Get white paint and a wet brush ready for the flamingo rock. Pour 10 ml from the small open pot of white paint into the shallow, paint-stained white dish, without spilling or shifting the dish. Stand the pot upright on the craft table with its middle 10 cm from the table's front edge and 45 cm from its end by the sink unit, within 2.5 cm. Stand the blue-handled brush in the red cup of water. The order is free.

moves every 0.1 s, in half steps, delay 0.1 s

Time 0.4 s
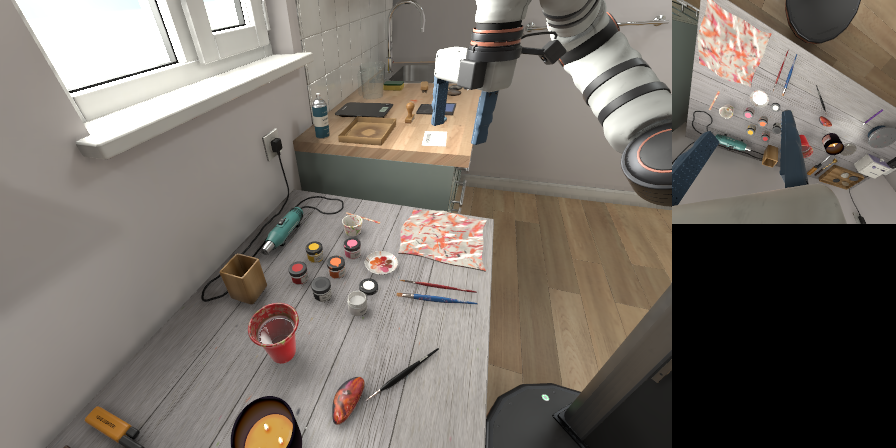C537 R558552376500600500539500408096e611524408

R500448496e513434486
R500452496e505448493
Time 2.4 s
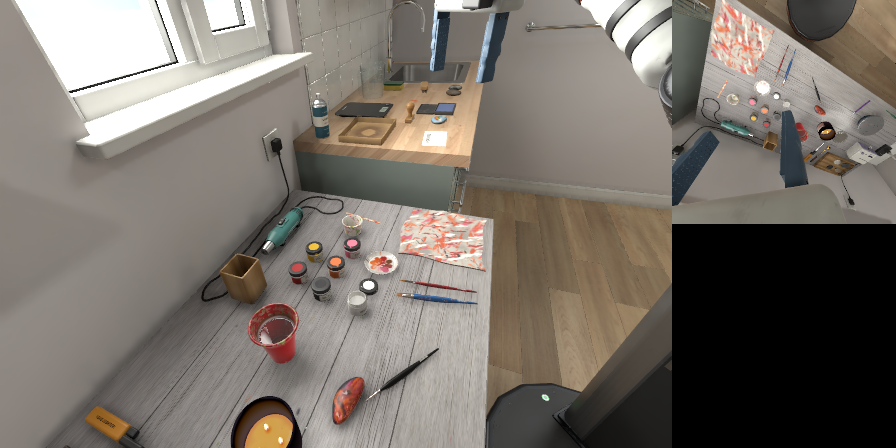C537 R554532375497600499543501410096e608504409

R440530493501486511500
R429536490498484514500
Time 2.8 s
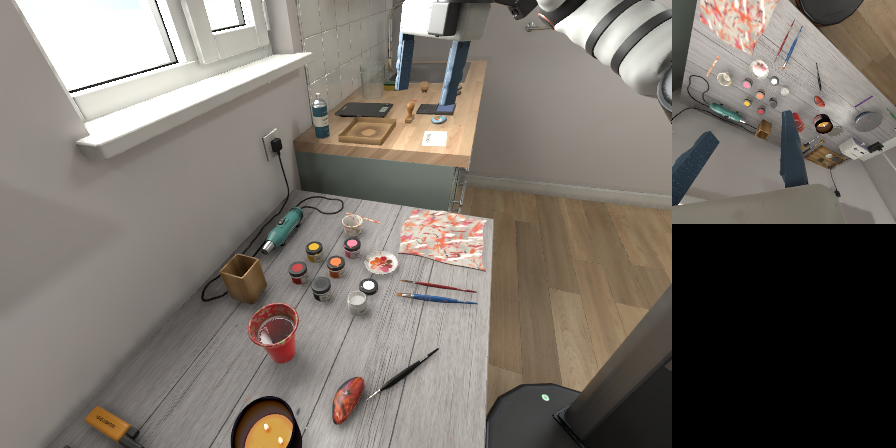C537 R539540374489599497554504416096e597513410

R412562478499480521500e444576496
R410570475499480523500e443588489
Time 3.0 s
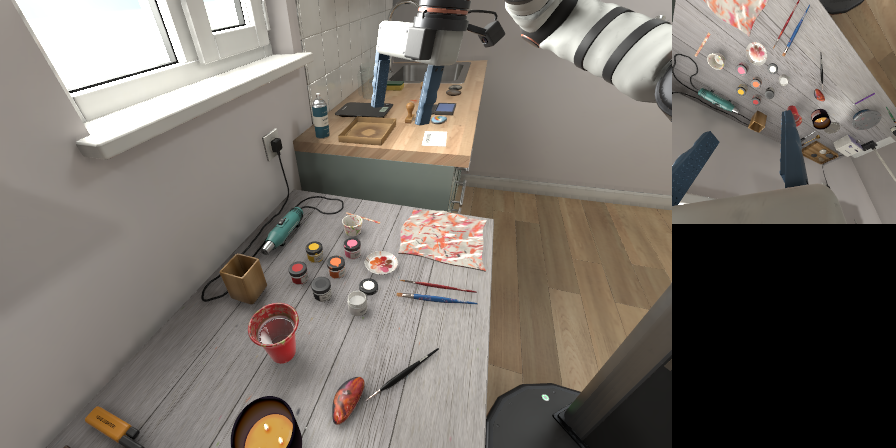C537 R529547373482598496560507420096e591521410

R412580469499480523500e452598487
R418588468500480525500e461600477
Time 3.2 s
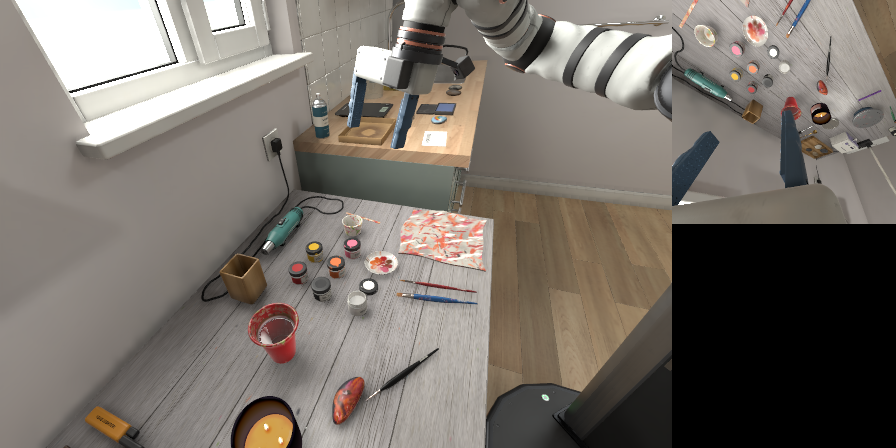C537 R519557370475597493565512425096e585531408

R426596467501482527500e474606471
R436602468502484526500e487616466
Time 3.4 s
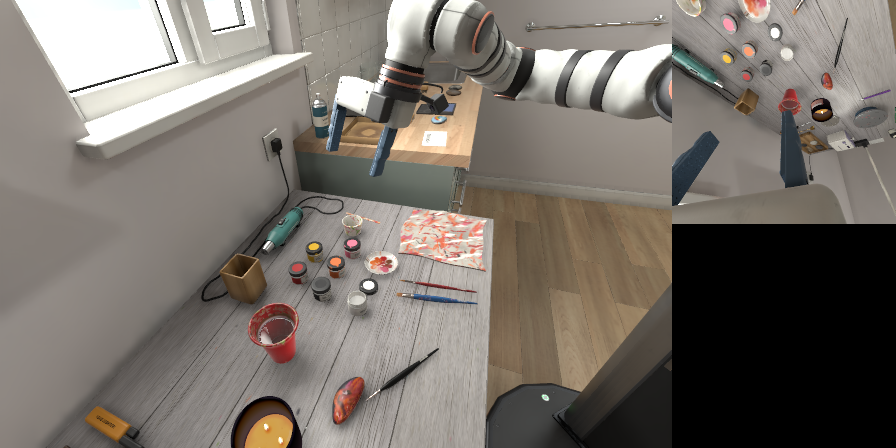C537 R511567367467594491570518430096e582543405

R450608470504486525500
R465610471509486525500
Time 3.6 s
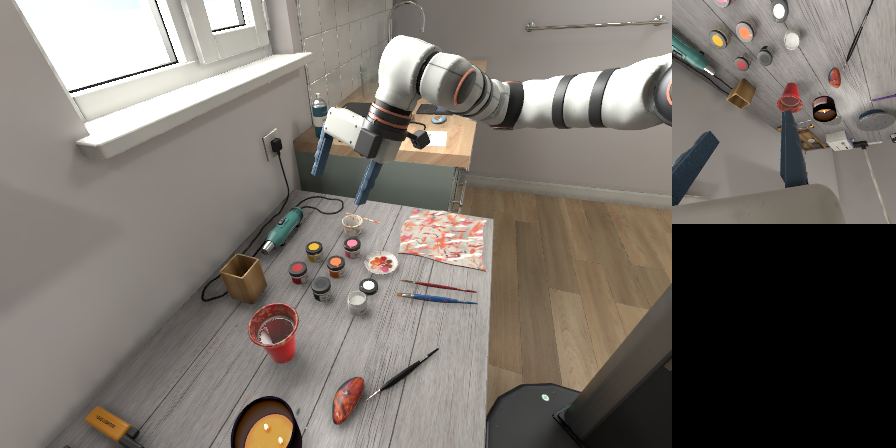C537 R505579364459591490572525435096e582556401

R476606472517474527500
R483586473528450533500
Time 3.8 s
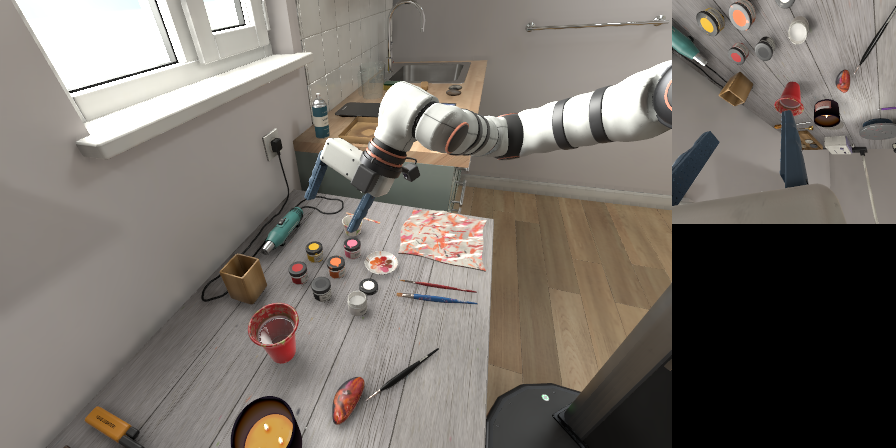C537 R502591361452587491575535444096e585569395

R491562478539434536500
R497550486545432535500
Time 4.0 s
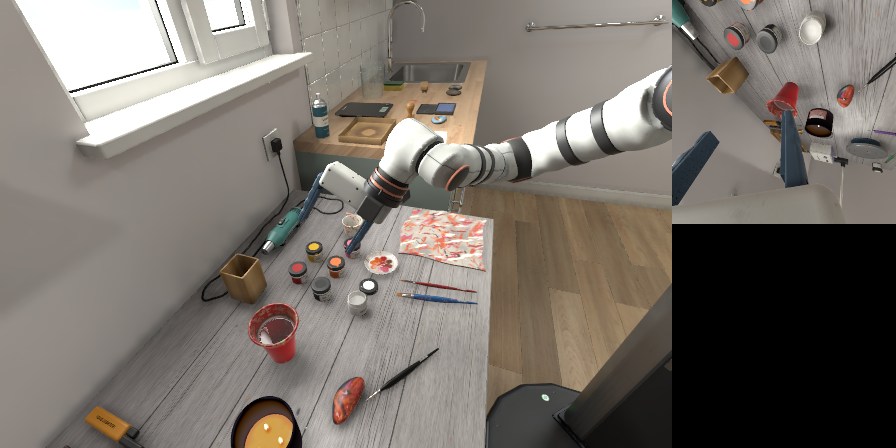C537 R501599359443582490580552470096e590576392

R501548493550436530500
R505548502555438528500
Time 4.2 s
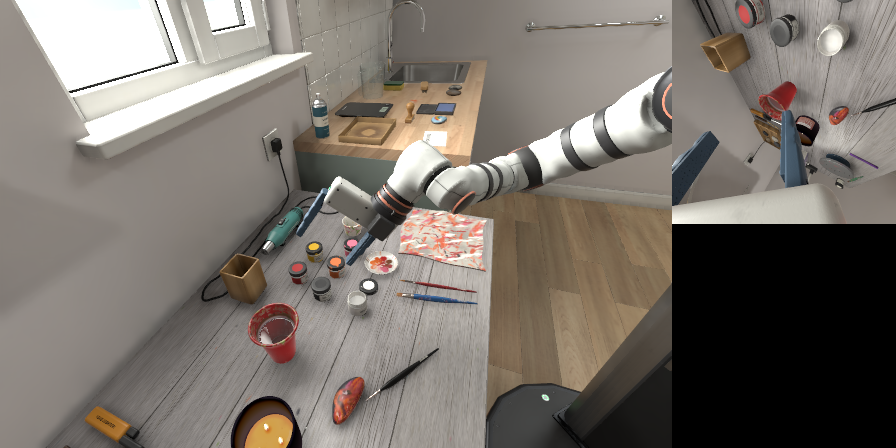C537 R501604358436577490577564501096e595580391

R514550513562444524500
R521554527567450519500
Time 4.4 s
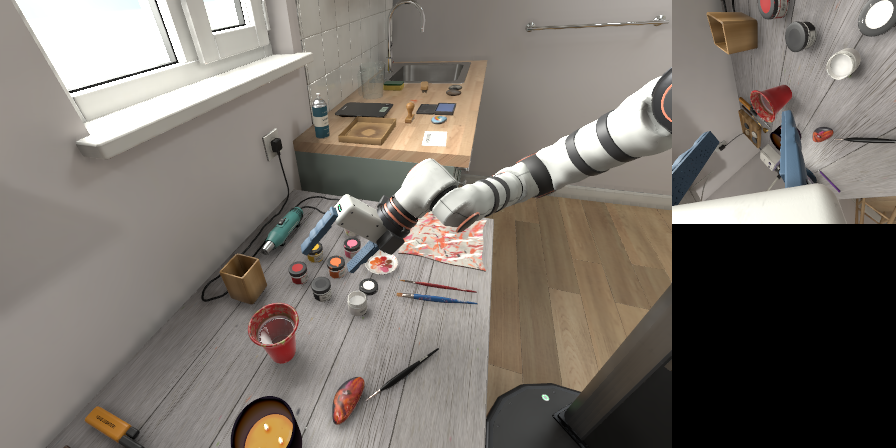C537 R502610360431572493567566534096e601583390

R528556535568452514500
R532552535567456508500
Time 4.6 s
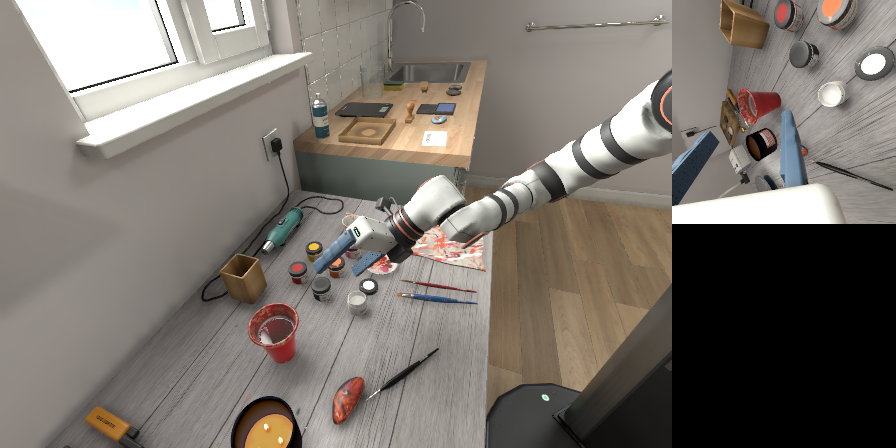C537 R505616364428570499554557562096e607585389

R534548530563460503500
R533540524556462503500
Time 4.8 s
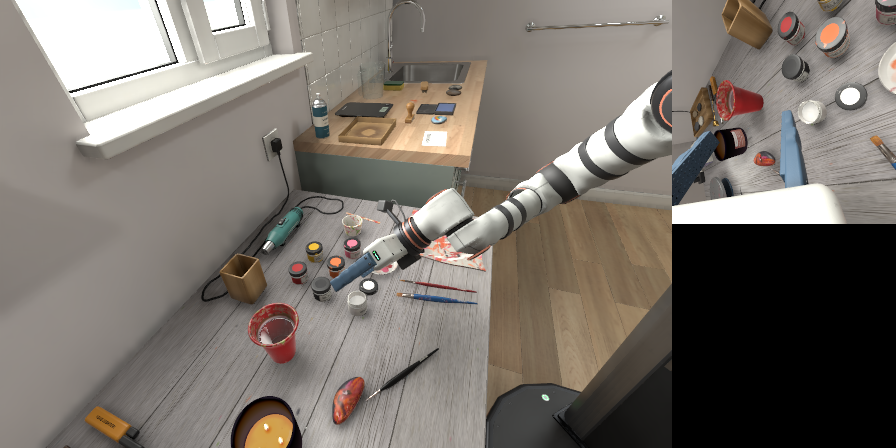C537 R509621367427568504541539582096e612586389

R531534520550466501500
R528528515542470498500
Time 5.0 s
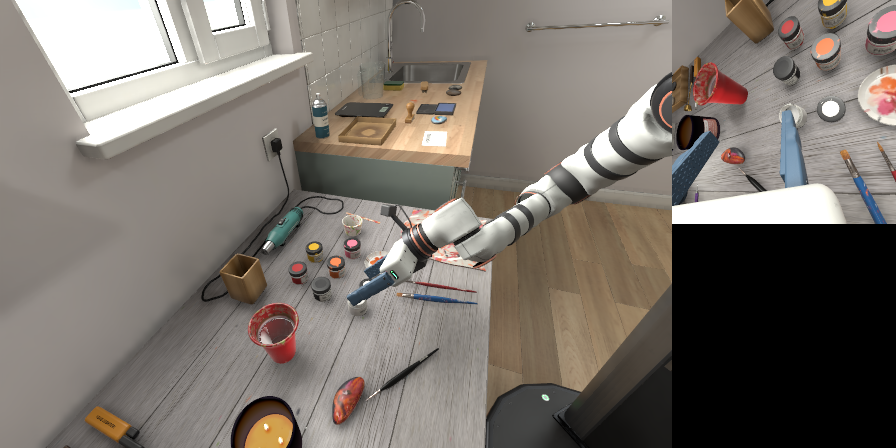C537 R512625370426567508529522593096e616586389

R523522510533476498500
R517518507524482499500
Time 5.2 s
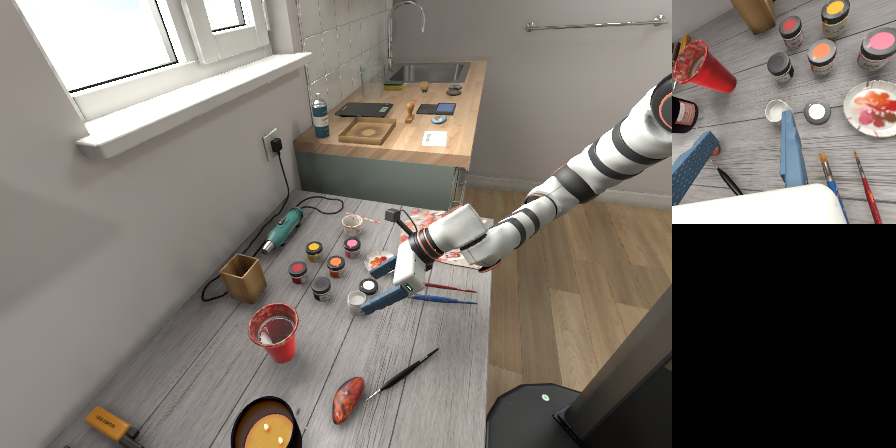C537 R515628371425566509519508598096e619586389

R513512502517488498500
R507504501509494500500
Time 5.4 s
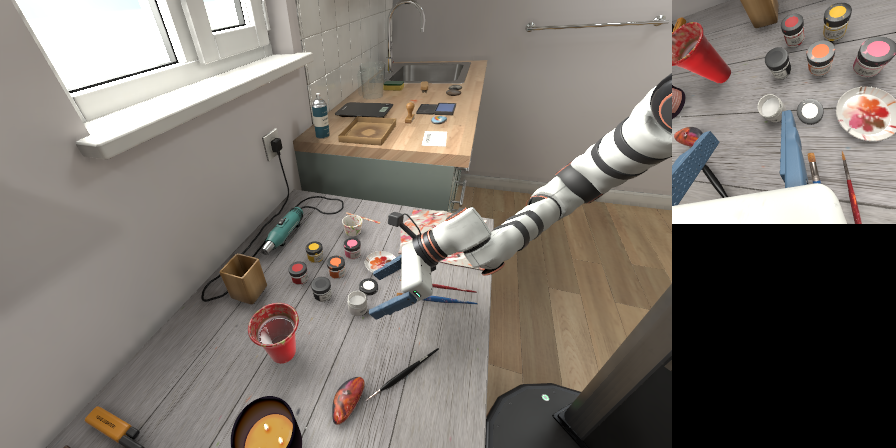C537 R516629372425566510514501599096e620586389

hold
hold
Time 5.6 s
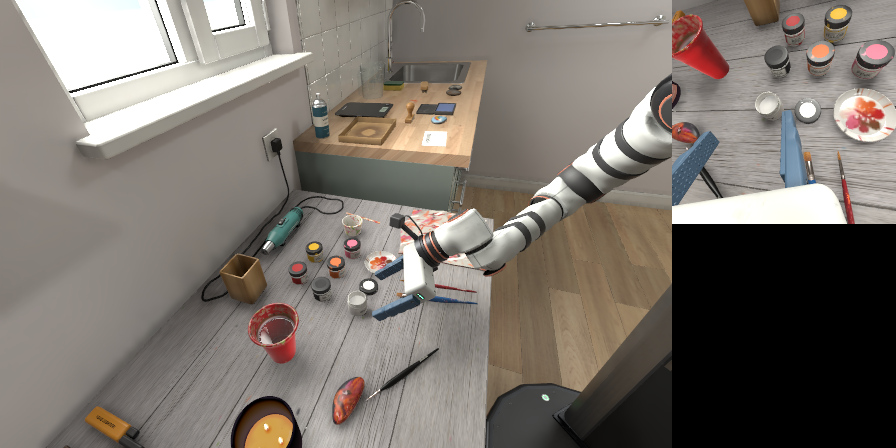C537 R517629372425565510514500599096e621586389

R499500498
hold
R499502498
R492512497
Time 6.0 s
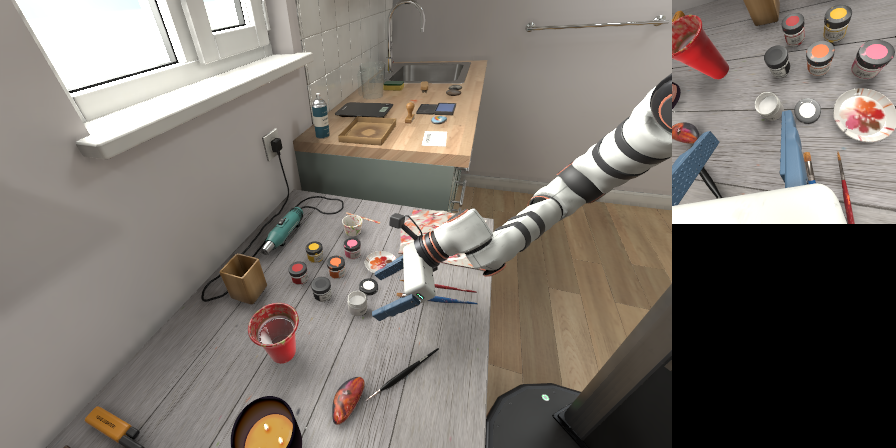C537 R517630372425565510514500599096e620586389

R480526497502500499480
R467542497
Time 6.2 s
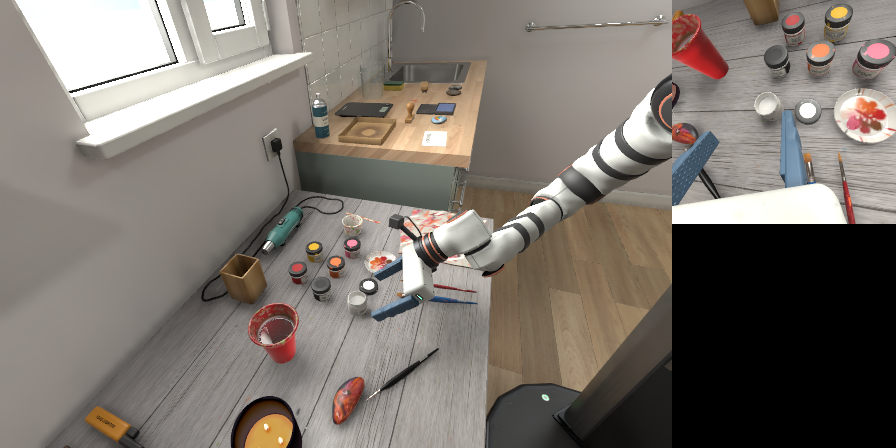C537 R515632372425565510514500599096e619589385

R458548497500500500468
R460540496
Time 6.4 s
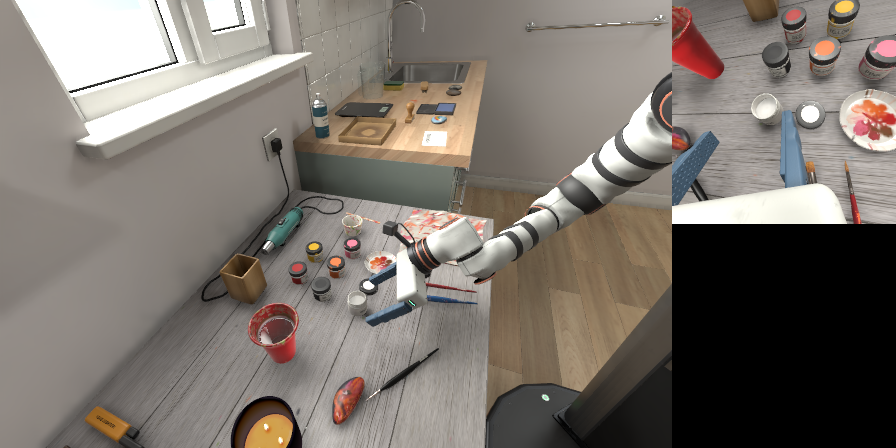C537 R511637372425566511514500599081e615592380

R467530497
R478520498
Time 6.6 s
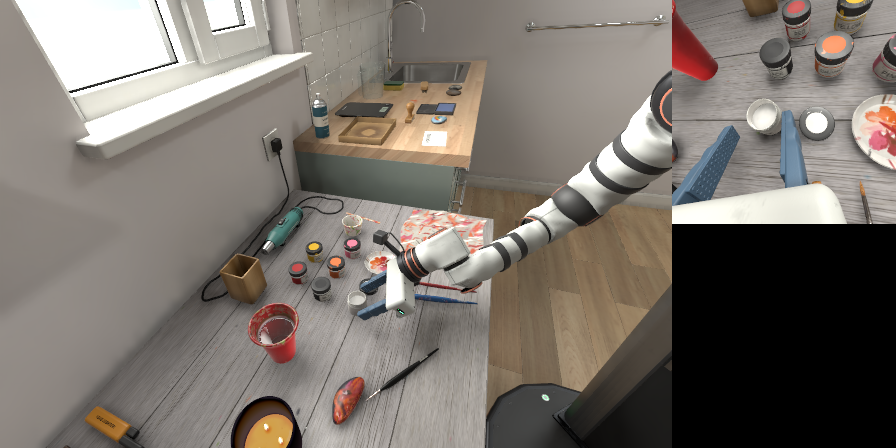C537 R506641372425566511514500599064e612593376

R487512498500500500474
R495506498
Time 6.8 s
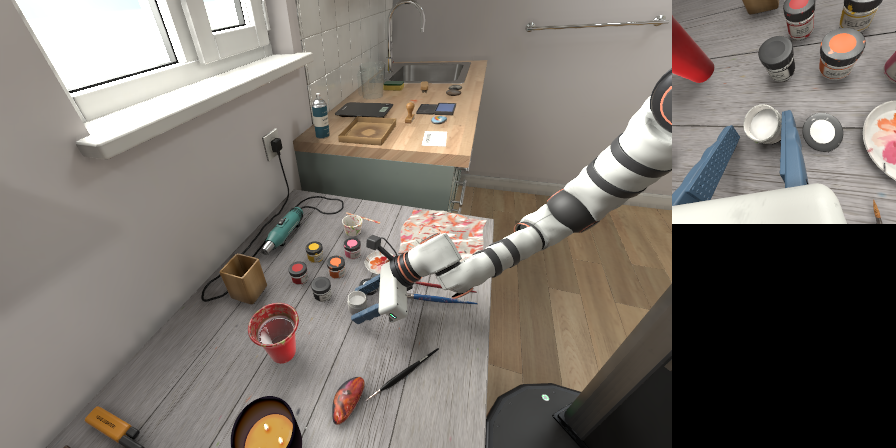C537 R504643372425566511514500599059e610594375

R499500498
hold
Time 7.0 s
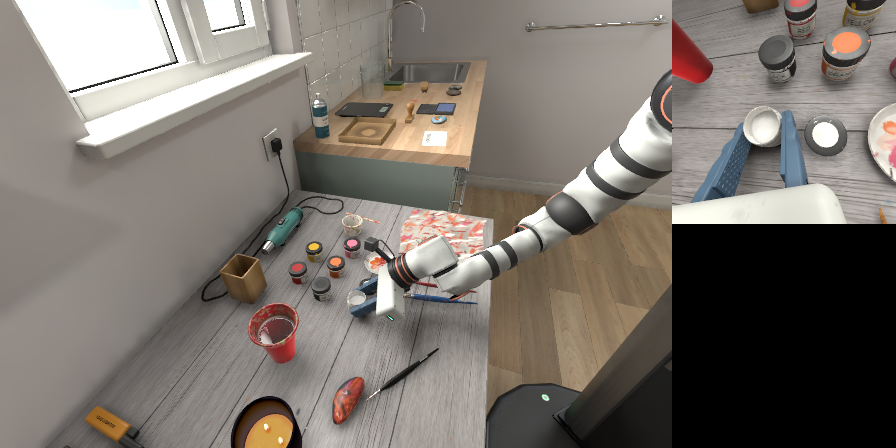C537 R504643371425566511514500599043e610594374

hold
R501490502500500500493
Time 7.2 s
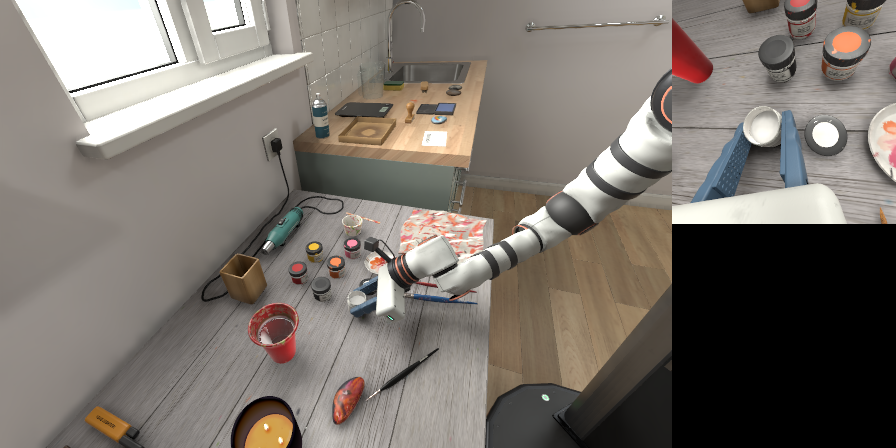C537 R504643371425566511514500599043e610594374

R505476506500502500504
R514458518500504500500
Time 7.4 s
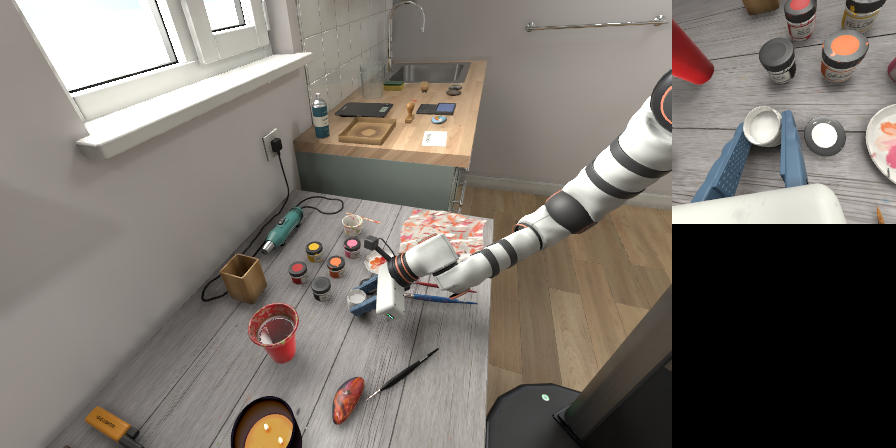C537 R504641372426566511514500599042e610593376

R522446529500508500500
R532456544499518498500
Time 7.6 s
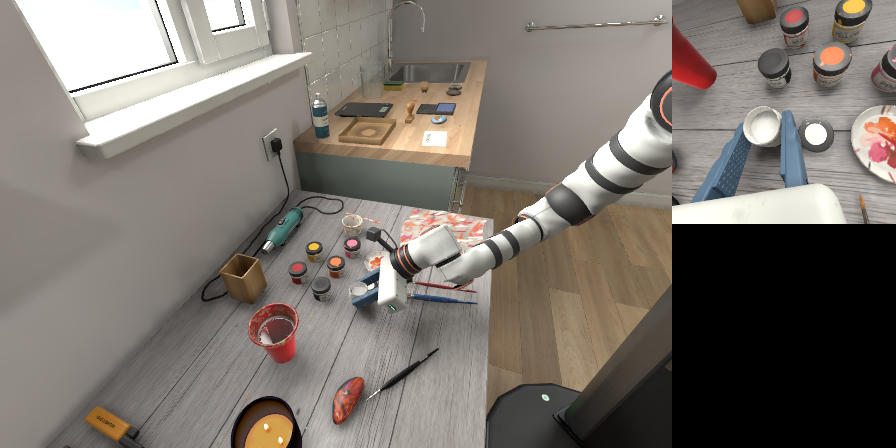C537 R506635375426566513517500599042e612590383

R539472557496526497500
R534486552494530497500
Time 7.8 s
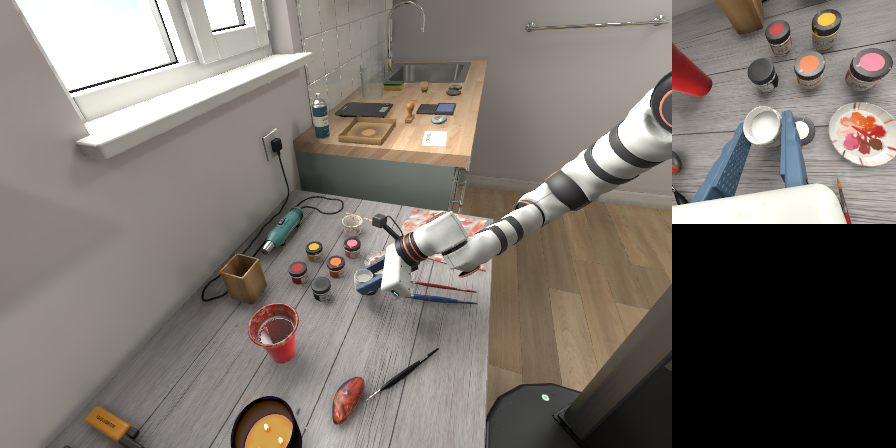C537 R511632382428567518526502597042e614585390

R529498543492530493500
R528502537488530490500
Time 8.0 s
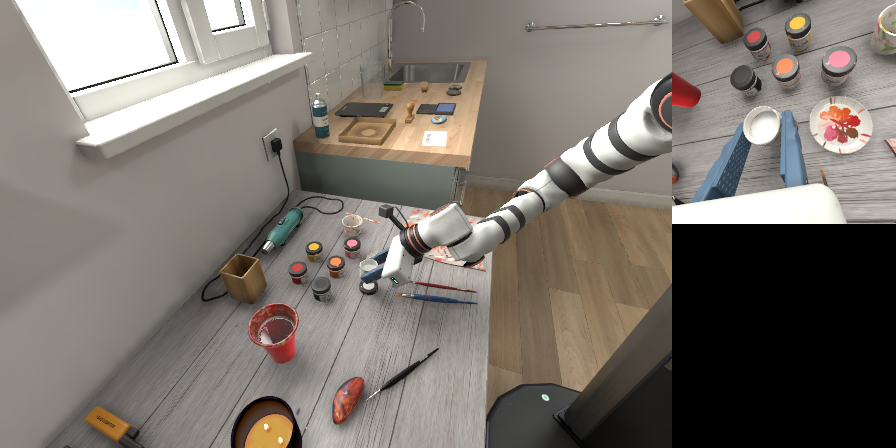C537 R514632387432570524537504593042e614582394

R528502535485530490500
R528504537484528490500
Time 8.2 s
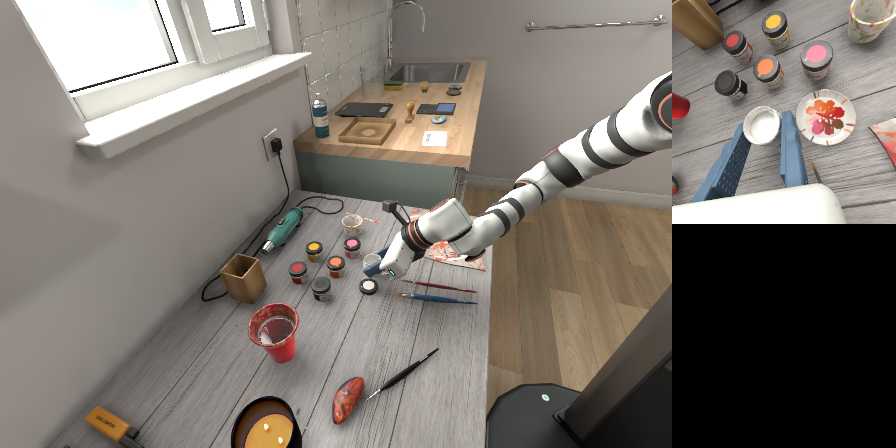C537 R517632391438574527548508588042e614578398

R530508536484526490500
R530514536484522490500
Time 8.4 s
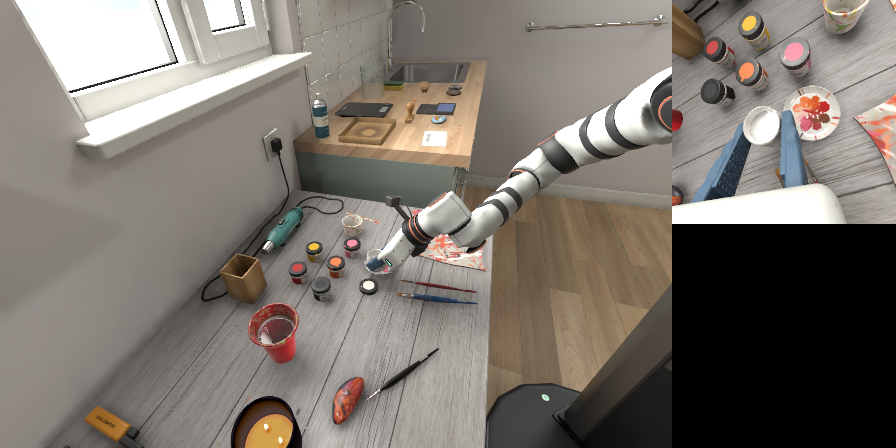C537 R521633395443578528557512582042e612572403

R530522536485518492500
R523524526491510496500
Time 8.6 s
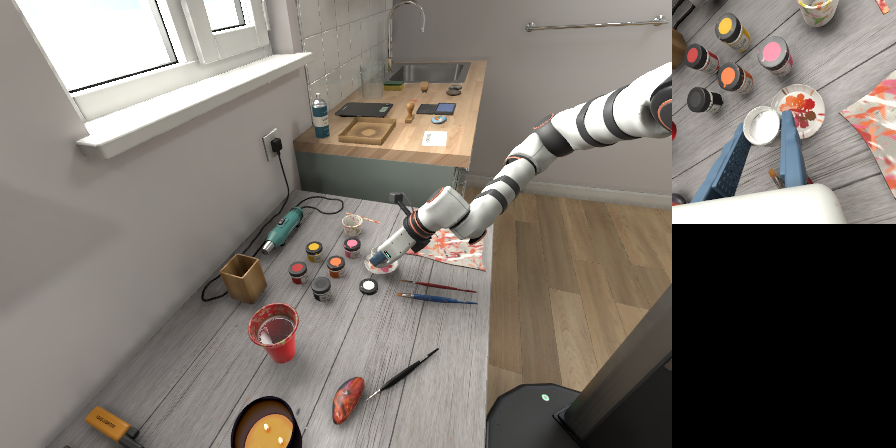C537 R524636399448581527563516576042e610565408

R512520514496504497500
R505510504
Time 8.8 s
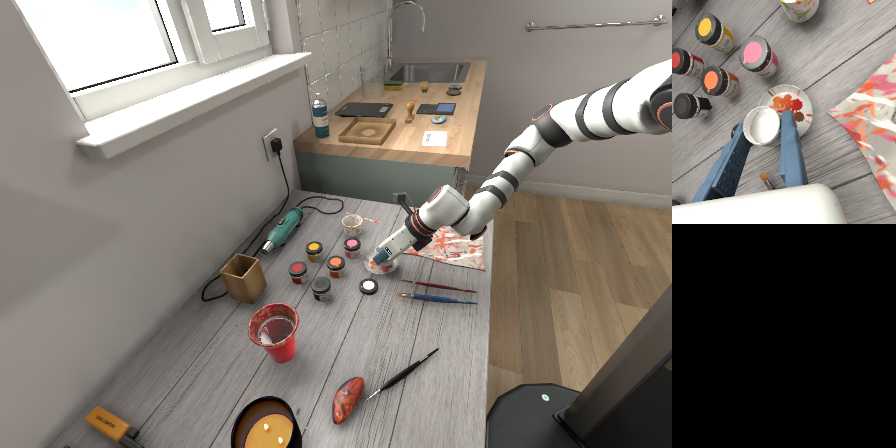C537 R526638401449582526564516575042e611564408

hold
hold
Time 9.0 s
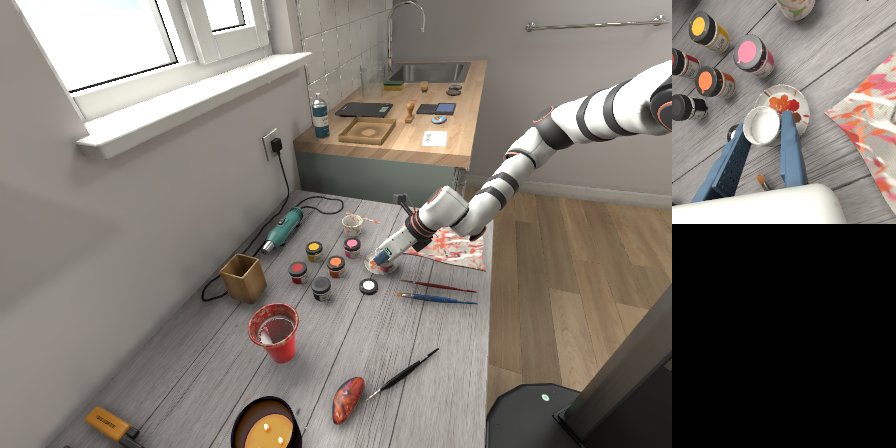C537 R526639401449582526564516575042e611565408

hold
hold
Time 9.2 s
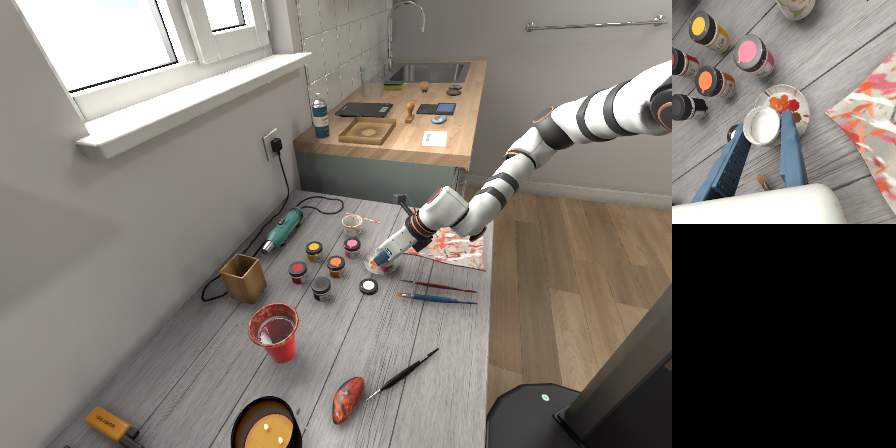C537 R526639401449582526564516575042e611565408

hold
R501498497
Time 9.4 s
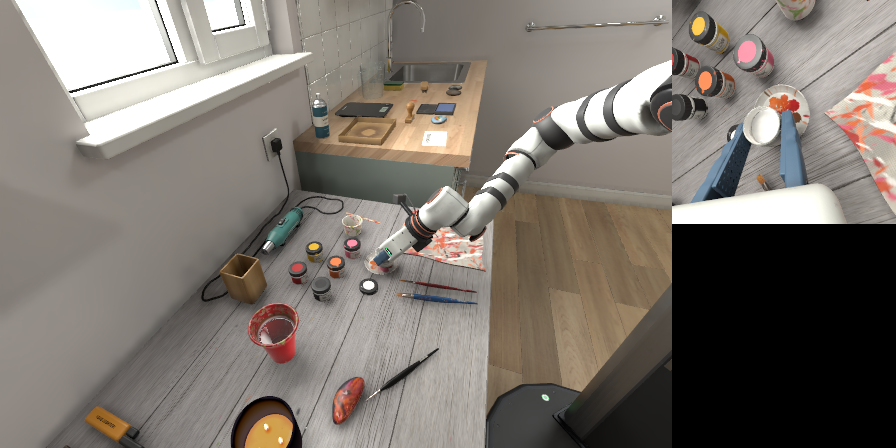C537 R526639401449582526564516575042e611565408

hold
hold
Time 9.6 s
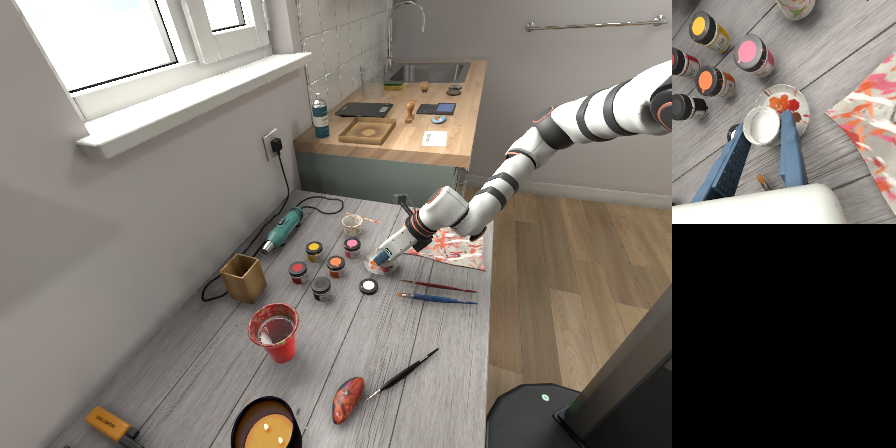C537 R526639401449582526564516575042e611565408

R501500497
hold
